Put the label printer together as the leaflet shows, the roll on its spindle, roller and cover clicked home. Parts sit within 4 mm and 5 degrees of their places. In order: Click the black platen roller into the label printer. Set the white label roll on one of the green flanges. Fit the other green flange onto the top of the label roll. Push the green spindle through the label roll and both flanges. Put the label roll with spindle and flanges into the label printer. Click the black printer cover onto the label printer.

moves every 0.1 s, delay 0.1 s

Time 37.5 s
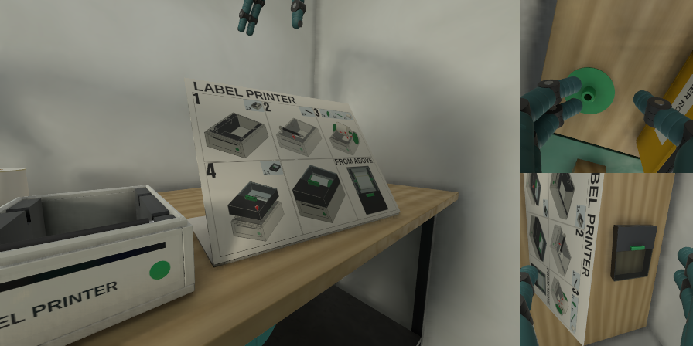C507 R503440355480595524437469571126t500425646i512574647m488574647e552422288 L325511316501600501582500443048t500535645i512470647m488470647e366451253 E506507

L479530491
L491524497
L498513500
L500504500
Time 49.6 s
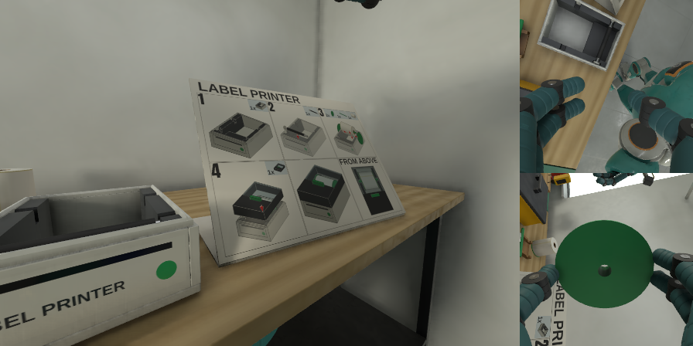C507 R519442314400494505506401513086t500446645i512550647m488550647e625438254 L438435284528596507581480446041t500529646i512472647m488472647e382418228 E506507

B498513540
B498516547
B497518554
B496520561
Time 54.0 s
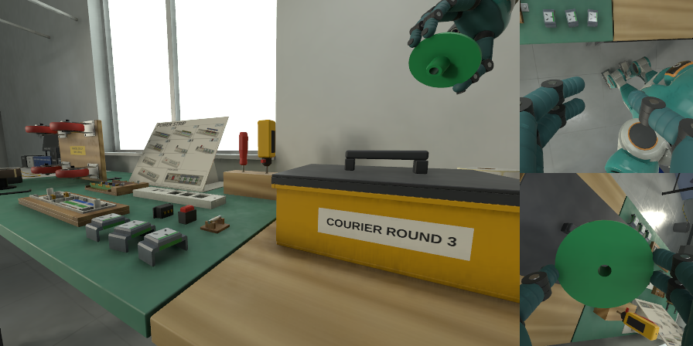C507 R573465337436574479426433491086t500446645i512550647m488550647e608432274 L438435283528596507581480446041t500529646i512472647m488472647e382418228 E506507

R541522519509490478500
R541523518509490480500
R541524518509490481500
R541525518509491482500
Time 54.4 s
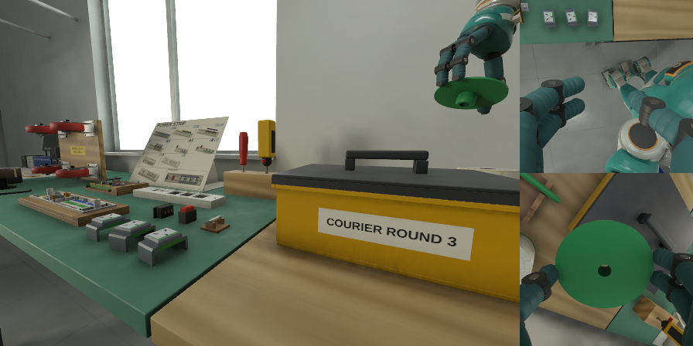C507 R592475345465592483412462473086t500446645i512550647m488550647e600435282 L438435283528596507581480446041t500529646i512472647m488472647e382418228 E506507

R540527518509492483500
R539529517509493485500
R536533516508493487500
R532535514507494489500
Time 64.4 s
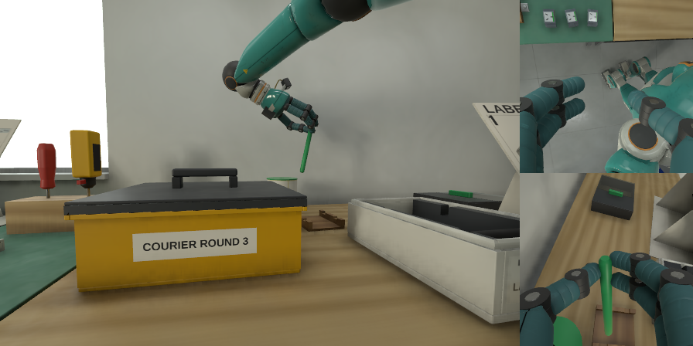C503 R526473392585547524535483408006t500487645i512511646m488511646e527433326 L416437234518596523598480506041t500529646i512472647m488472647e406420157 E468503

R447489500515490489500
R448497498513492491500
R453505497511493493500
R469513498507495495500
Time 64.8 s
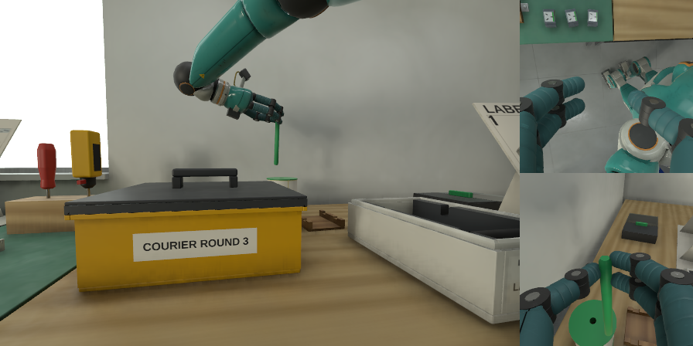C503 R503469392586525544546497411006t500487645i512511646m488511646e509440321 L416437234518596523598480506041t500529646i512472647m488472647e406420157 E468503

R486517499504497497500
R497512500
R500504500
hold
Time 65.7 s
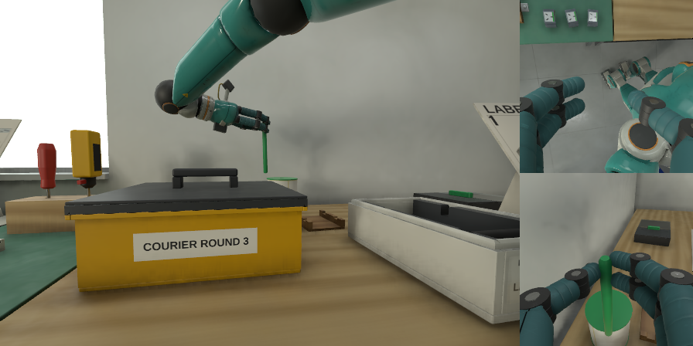C503 R502475394585521548550500413006t500487645i512511646m488511646e511442323 L416437234518596523598480506041t500529646i512472647m488472647e406420157 E468503

R527502515499499501500e524496511
R520503511499499501500
R510505505
R503510501
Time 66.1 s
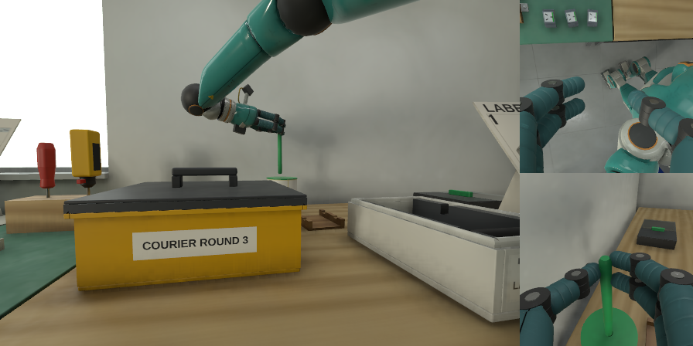C503 R512475400584522549550499413006t500487645i512511646m488511646e518440326 L416437234518596523598480506041t500529646i512472647m488472647e405420157 E468503

R500512500
R500511500
R500507500
hold
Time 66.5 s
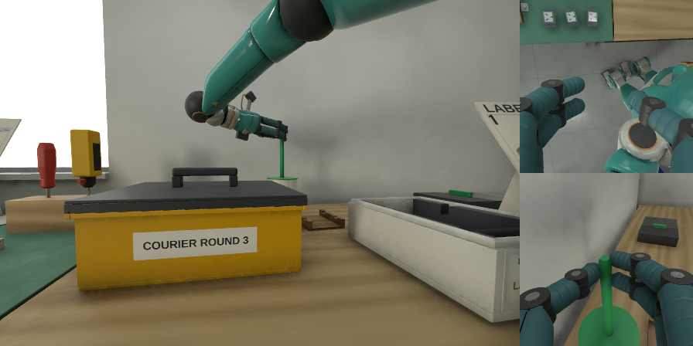C503 R513480400584522549550499414006t500487645i512511646m488511646e518442327 L416437235518596523598480506041t500529646i512472647m488472647e406420157 E468503

hold
R500510500
R500520500
R500527500
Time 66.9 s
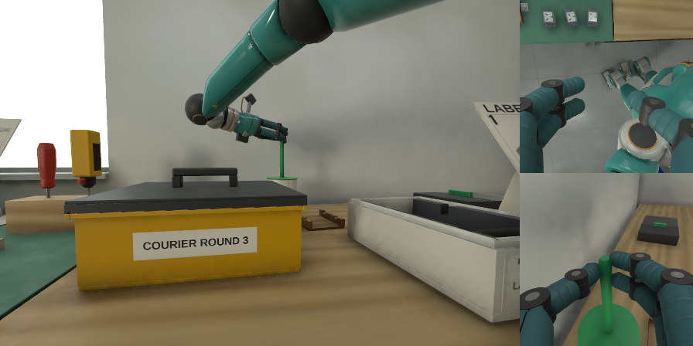C503 R513484400584522549550499414006t500487645i512511646m488511646e518445328 L416437234518596523598480506041t500529646i512472647m488472647e406420157 E468503

R499530500
R499532500
R500531501
R500527501
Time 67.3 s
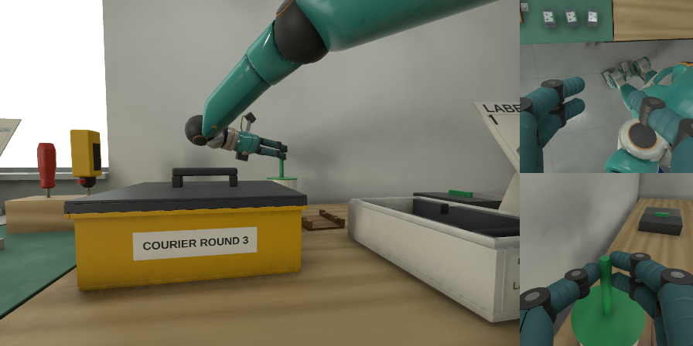C503 R512495400584522549550499413006t500487645i512511646m488511646e516451329 L416437234518596523598480506041t500529646i512472647m488472647e406419157 E468503

R500523500
R500514499
R500504500
hold
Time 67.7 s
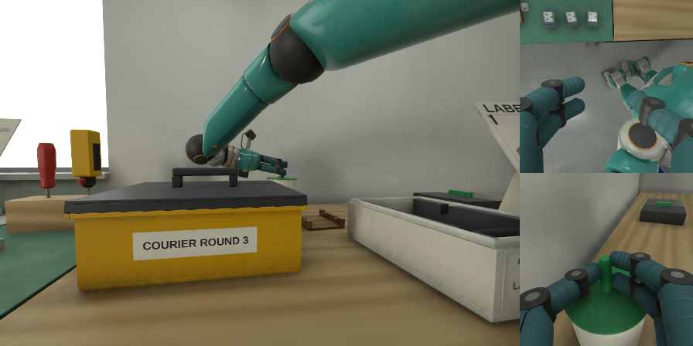C503 R512505400584522549550499413006t500487645i512511646m488511647e515457330 L416437235518596523598480506041t500529646i512472647m488472647e406420157 E468503

hold
R503498501500501503500
R508497501499501507500
R514495502498502512500
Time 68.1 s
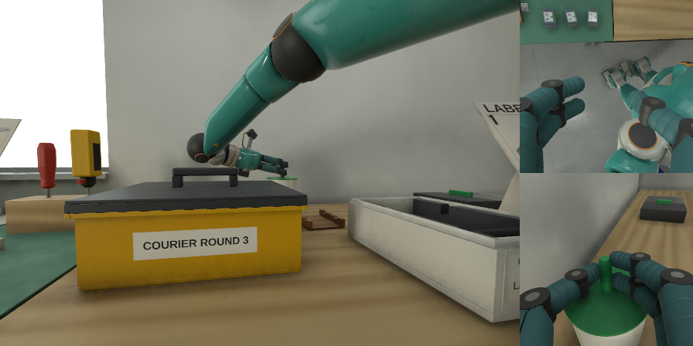C503 R514504401584527548549501413006t500487645i512511646m488511647e517455331 L416437235518596523598480506041t500529646i512472647m488472647e406419157 E468503

R520494503497502516500
R525494504497503519500i500492497m500489495e543477507
R528495504496503521500e551481507
R529497504496503522500
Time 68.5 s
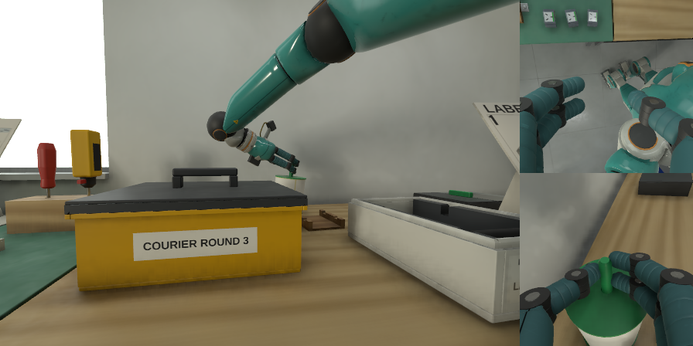C503 R522503402577547544545508411006t500487645i512510646m488511646e529448333 L416437234518596523598480506041t500529646i512472647m488472647e406420157 E468503

R529500504496503522500
R528503505495503522500
R528506505495503522500
R528507505495502522500
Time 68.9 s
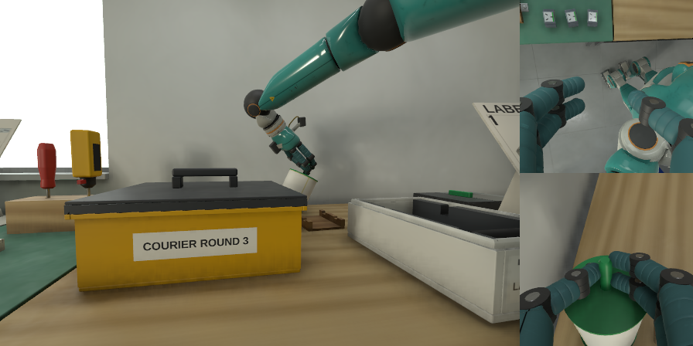C503 R534504404558573536537516409006t500487645i512510646m488511646e551442334 L416437234518596523598480506041t500529646i512472647m488472647e405420157 E468503

R528509504495502522500
R526513503494502522500
R524516504494502522500
R522518504494502522500
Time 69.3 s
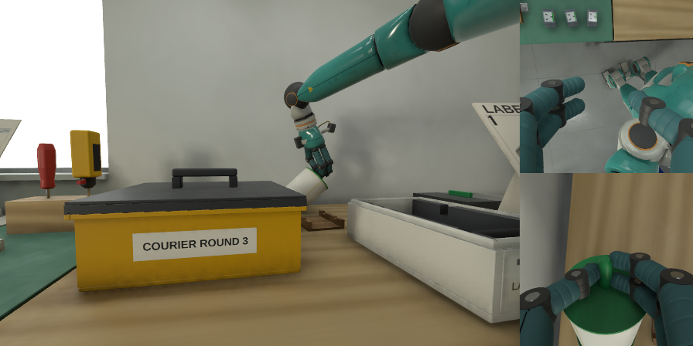C503 R545508405531591528528519406006t500487645i512510646m488510646e571443332 L416437234518596523598480506041t500529646i512472647m488472647e405420157 E468503

R521519504494501522500t500510496i500493497m500491497
R520520503494501522500
R519521502494501521500i500491496
R516520502494500519500t500512495m500490496
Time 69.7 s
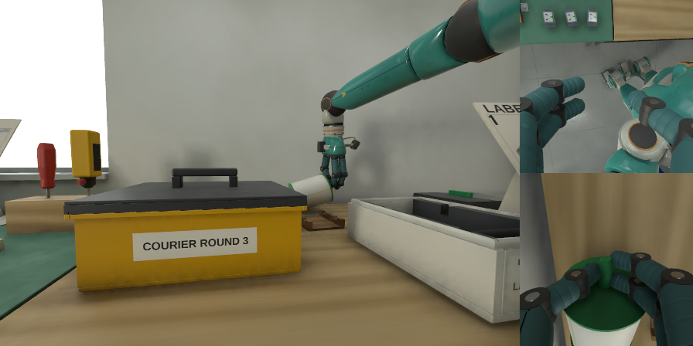C503 R554518407496598517519517403006t500487645i512511647m488510646e585451328 L416437234518596523598480506041t500529646i512472647m488472647e405420157 E468503

R512518502495500517500i500490495
R508513501497500513500m500491496
R505508501498500508500
R502504500499500504500
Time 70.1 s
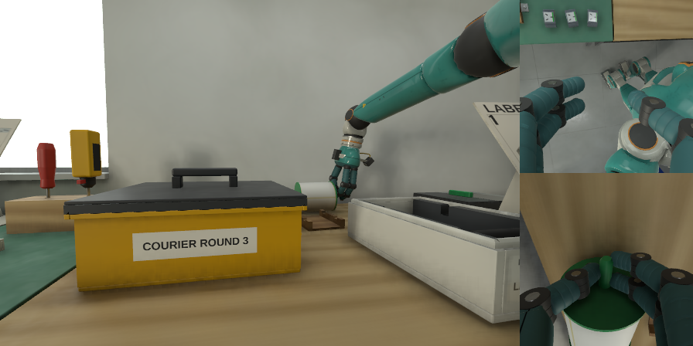C503 R558524408478597512516515403006t500487645i512511646m488510646e587455328 L416437234518596523598480506041t500529646i512472647m488472647e405420157 E468503

hold
R500500500
hold
R500501500t500509496i500493497m500493497
Rt500503499i500497499m500498499
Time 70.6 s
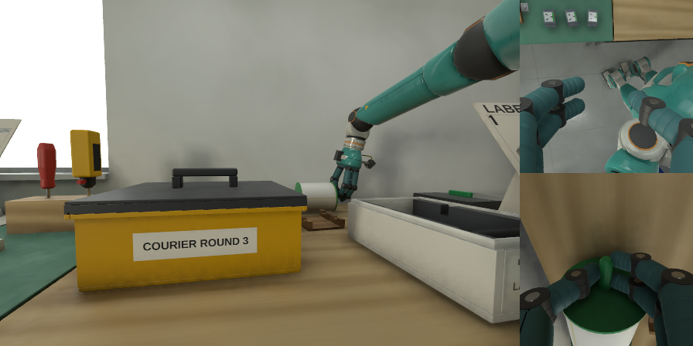C503 R558524408475596511516515402006t500487645i512511646m488510646e587456329 L416437234518596523598480506041t500529646i512472647m488472647e406420157 E468503

R500502500t500499500i500501500m500501500
Rt500498500i500502500m500502500
Rt500497500i500503500m500503500
Rt500496500i500504500m500504500
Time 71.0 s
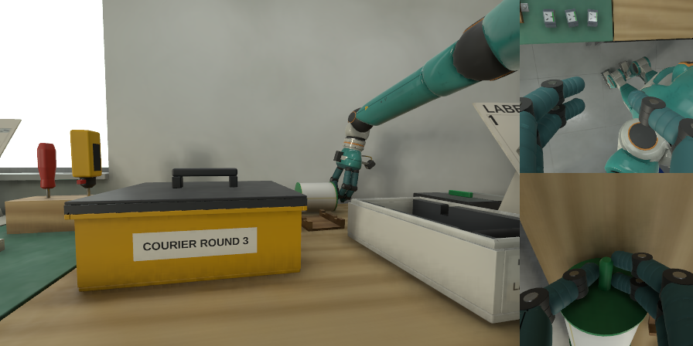C503 R558525408476596511516515402010t500485645i512513646m488512646e587456329 L416437234518596523598480506041t500529646i512472647m488472647e406420157 E468503

R501499500t500491500i500509500m500511500
R503491499t500493500
R506484499t500495500i500507500
R513486505
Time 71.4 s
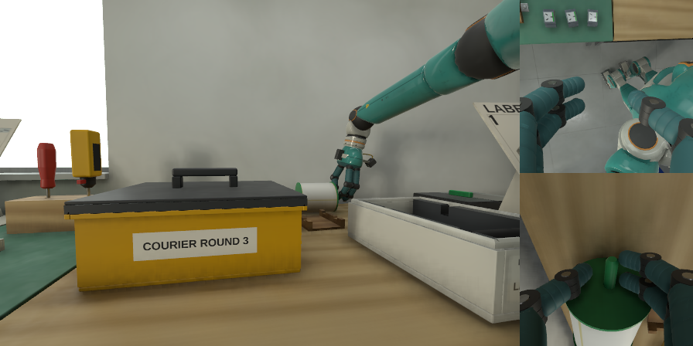C503 R559522408476596511516515402026t500477645i512521646m488521646e587456328 L416437234518596523598480506041t500529646i512472647m488472647e406420157 E468503

R520492512t500499500m500501501
R522498515
R519501514
R509509509
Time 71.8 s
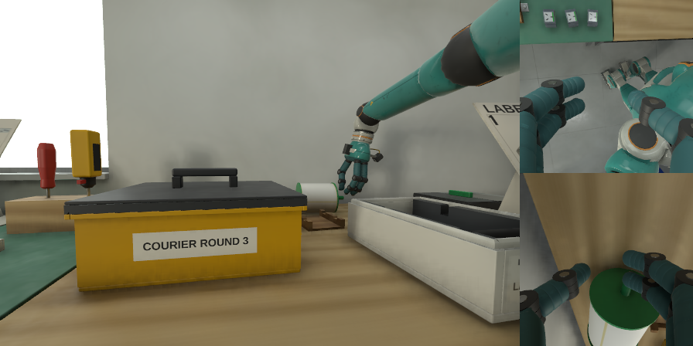C503 R567519413476596511516515402030t500476645i512523646m488523647e584458331 L416437234518596523598480506041t500529646i512472647m488472647e406420157 E468503

R500515505
R498511502
R499504501
hold
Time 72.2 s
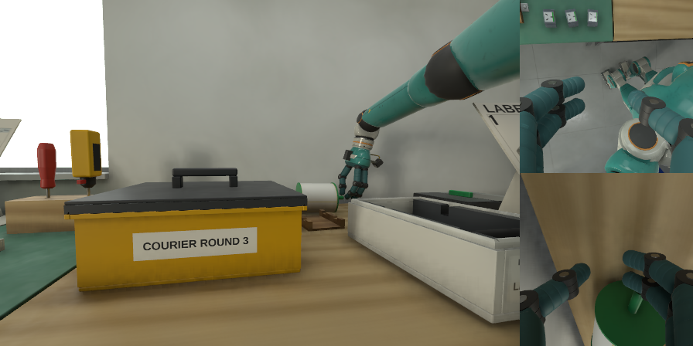C503 R568524415476596511516515402030t500476645i512523646m488523647e579463333 L416437234518596523598480506041t500529646i512472647m488472647e406420157 E468503

hold
R499500495
R496501490
R493500490e514488492
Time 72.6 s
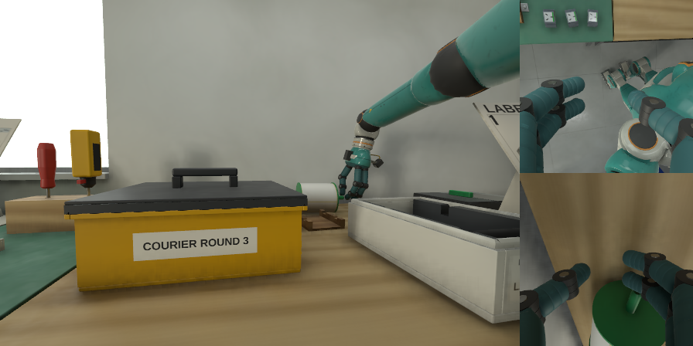C503 R568524413476596511516515402030t500476645i512523646m488523647e581462333 L416437234518596523598480506041t500529646i512472647m488472647e406420157 E468503

R491500494e506491495
R489500497e501494498
R489501499
R493500500
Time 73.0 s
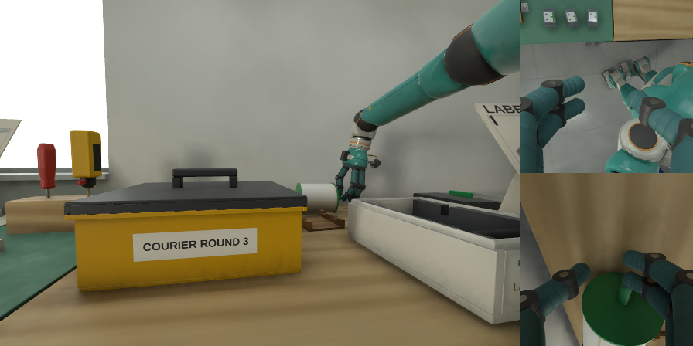C503 R563524411476596511516515402030t500476645i512523646m488523647e585458330 L416437235518596523598480506041t500529646i512472647m488472647e405419157 E468503

hold
R505500500
R509500500
R507500500
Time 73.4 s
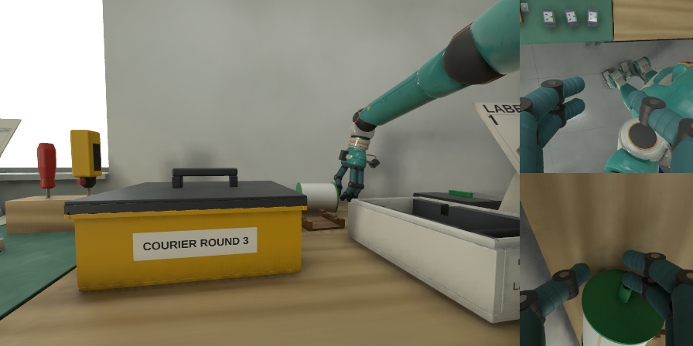C503 R564524411476596511516515402030t500476645i512523646m488523647e584457330 L416437234518596523598480506041t500529646i512472647m488472647e406420157 E468503

hold
hold
hold
R501489500t500491500i500508500m500509500
R500477500t500483500i500517500m500517500
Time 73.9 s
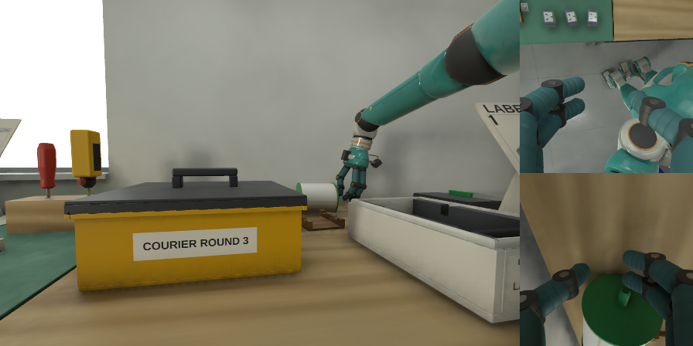C503 R565524411476596511516515402030t500476645i512523646m488523647e585458330 L416437234518596523598480506041t500529646i512472647m488472647e406420157 E468503

R500467500t500476500i500524500m500524500
R498464498500497499500t500473500i500527500m500527500
R492470490500489497500t500473500i500528500m500528499
R484479481499480494500t500475500i500524500m500524500
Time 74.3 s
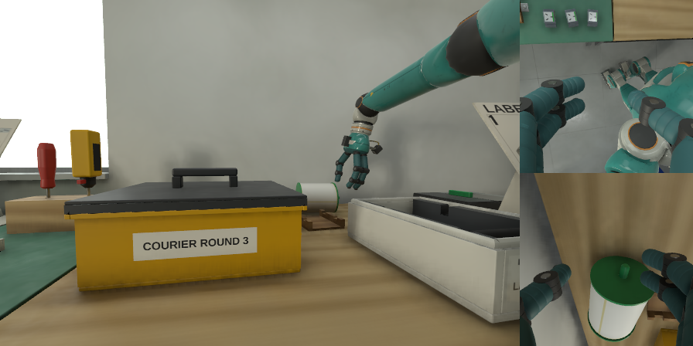C503 R564511410476596511518515403074t500453646i512545647m488545647e585454329 L416437234518596523598480506041t500529646i512472647m488472647e406420157 E468503

R480486479499474492500i500519499m500519499
R480491482500472492500t500490499
R481494486501471492500
R482496490502470492500
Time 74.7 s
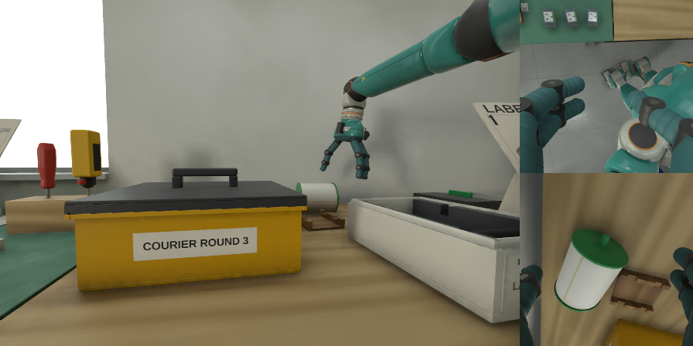C503 R556504401486599503557511418126t500428646i512572646m488572647e585449327 L416437234518596523598480506041t500529646i512472647m488472647e406420157 E468503

R482496493503470492500e494493500
R482497495504470492500e495493499
R482498497505470493500e495495501
R483500500505471494500
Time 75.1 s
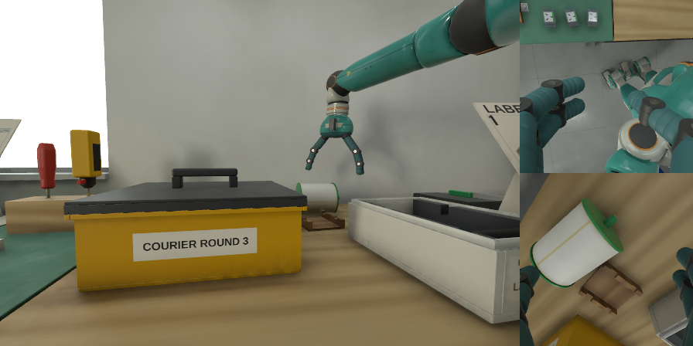C503 R550503398495600504585506448126t500427645i512572646m488573646e584447328 L416437234518596523598480506041t500529646i512472647m488472647e406420157 E468503

R482503505506472495500
R482506509507473496500
R487511509505480497500
R493514508503489499500
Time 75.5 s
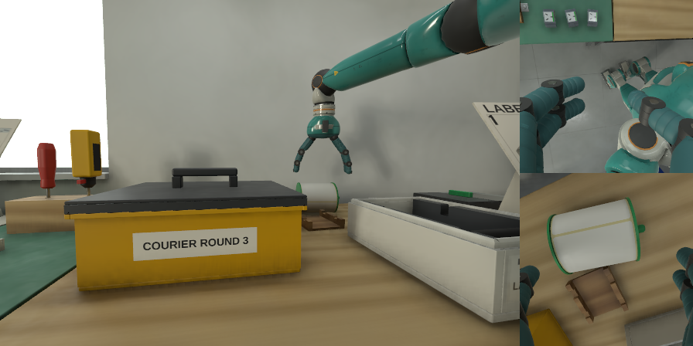C503 R542504400500599513599501489126t500427645i512572646m488573646e581446329 L416437234518596523598480506041t500529646i512472647m488472647e406420157 E468503

R498510505501495500500
R500504501
hold
R500500500
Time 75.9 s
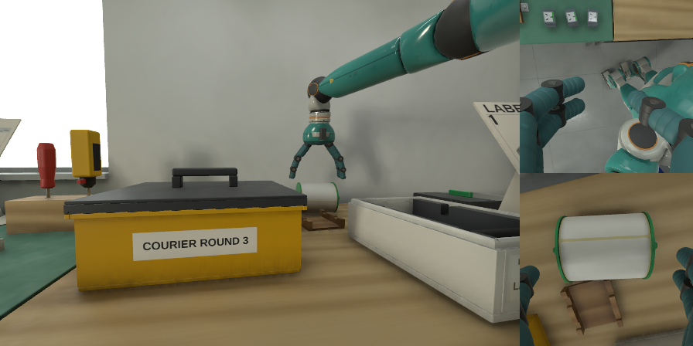C503 R540508402500599515600500500126t500427645i512572646m488573646e580448330 L416437234518596523598480506041t500529646i512472647m488472647e406420157 E468503

R500501501t500505500i500495500m500495500
R500509501t500506500i500494500
R500516502t500506500m500495500
R500520503t500504500i500495500m500495500
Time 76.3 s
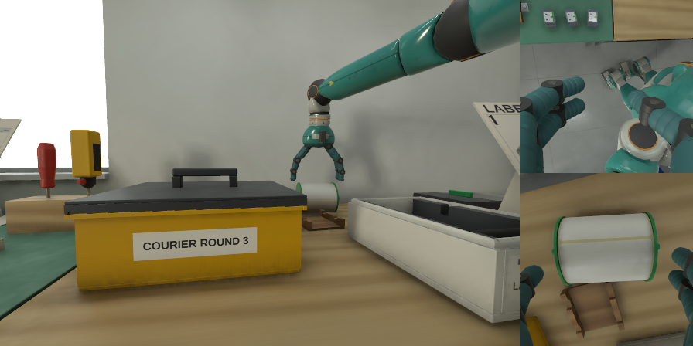C503 R540511403500599515600500499117t500432645i512567647m488567647e580449330 L416437234518596523598480506041t500529646i512472647m488472647e406420157 E468503

R500519503t500503500i500495500m500495500
R500512502i500495500m500495500
Rt500503500i500495500m500496500
Rt500503500i500495500m500496500
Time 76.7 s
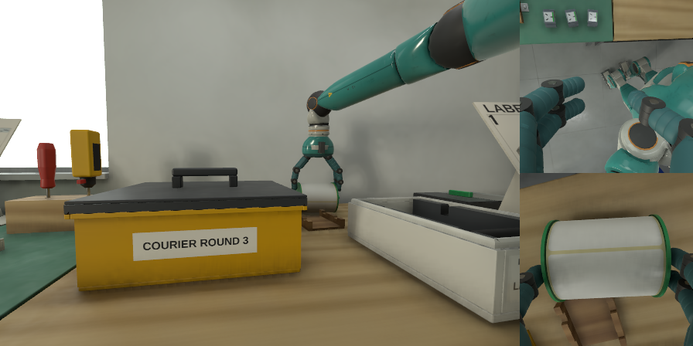C503 R540517404500599515600500499109t500435645i512562647m488562647e579451331 L416437234518596523598480506041t500529646i512472647m488472647e406420157 E468503

Rt500503500i500495500m500496500
Rt500503500i500499500m500495500
Rt500501500i500499500m500501500
Rt500511502i500491501m500492501
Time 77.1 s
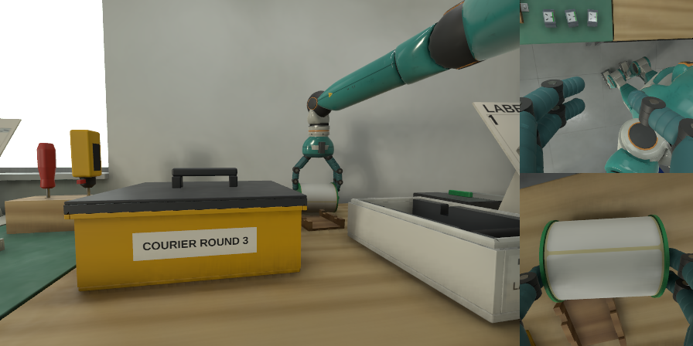C503 R540516404500599515600500499104t500438645i512559646m488559647e579451331 L416437234518596523598480506041t500529646i512472647m488472647e406420157 E468503

Rt500527501i500477501m500479501
Rt500544497i500464499m500465499
Rt500548494i500461497m500462498
Rt500550492i500459496m500460497
R500499500
R500494500
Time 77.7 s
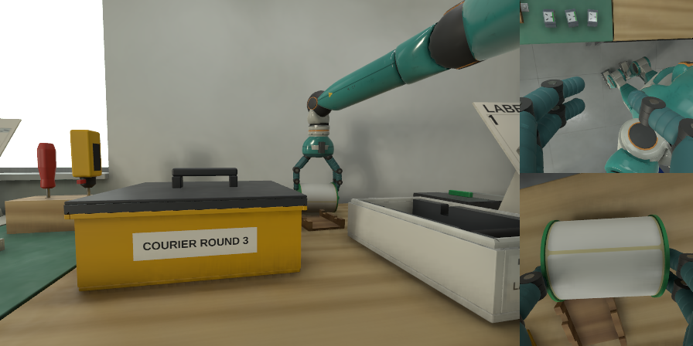C503 R540516404500599515600501499099t500441646i512557647m488557647e579451331 L416437234518596523598480506041t500529646i512472647m488472647e406420157 E468503

R501487499
R502478494
R504472487500499500500
R508471478e520488487
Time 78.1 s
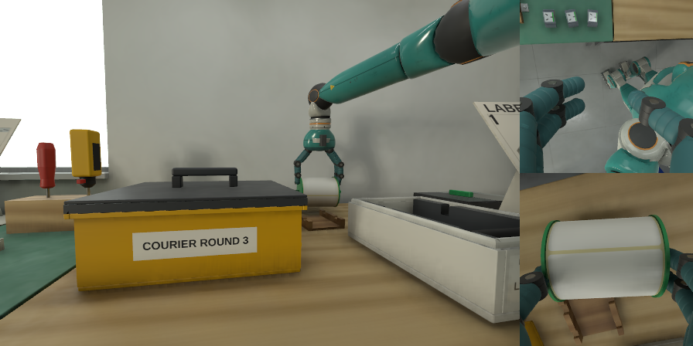C503 R541510402500599515600500500099t500441646i512557647m488557647e580449330 L416437235518596523598480506041t500529646i512472647m488472647e406420157 E468503

R512474470499499500500e527489482
R514479464498498500500
R515482462498498500500
R516484461497498500500
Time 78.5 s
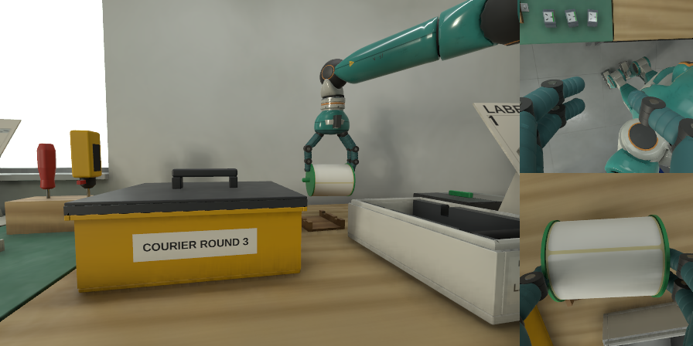C503 R546501388500599514600500502099t500441646i512557647m488557647e591446323 L416437234518596523598480506041t500529646i512472647m488472647e405420157 E468503

R516485460497497500500
R516486460497497500500
R517488460496497500500
R518490460495496499500
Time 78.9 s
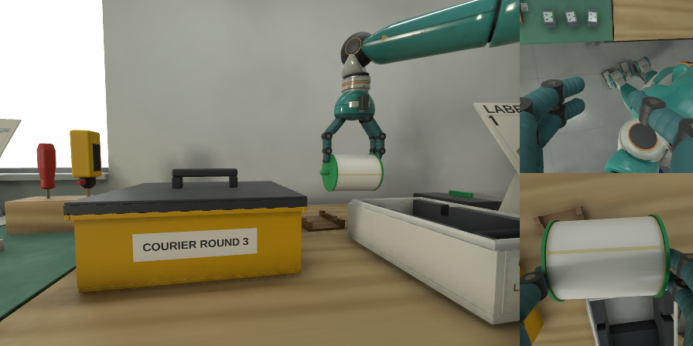C503 R553495371499599510600500506099t500441646i512557647m488557647e604448313 L416437234518596523598480506041t500529646i512472647m488472647e405420157 E468503

R518491461495496499500
R517492465495496500500
R515494470495496500500e515513484
R512497479496496500500e509510490
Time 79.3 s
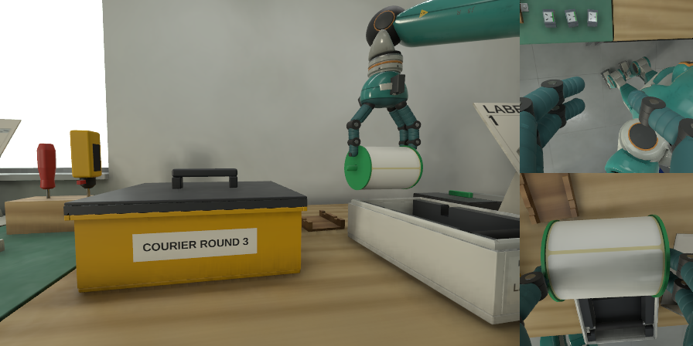C503 R562492355500600504599500512099t500441646i512557647m488557647e614452304 L416437234518596523598480506041t500529646i512472647m488472647e405420157 E468503

R508498488497497500500e505503493
R504499495498498499500e502500497
hold
hold
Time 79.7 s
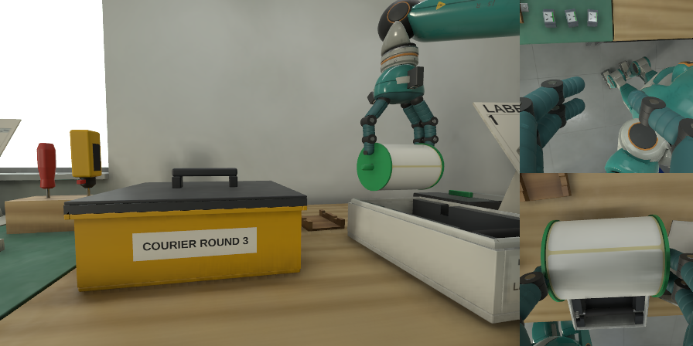C503 R565492350500600501599500516099t500441646i512557647m488557647e617455300 L416437234518596523598480506041t500529646i512472647m488472647e405420157 E468503

R500498500
R500498498
R501499488
R503501477
